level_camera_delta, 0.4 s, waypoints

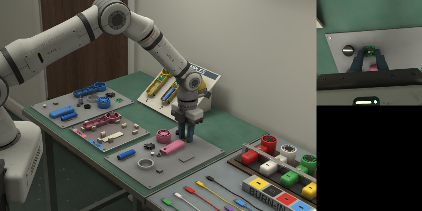R 119 930 1591, 0 100 0, 68 0 -74, 28. Base. Camera 942, 1 45 89, 100 -2 0

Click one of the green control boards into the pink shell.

R486472504500500500495 B500500500
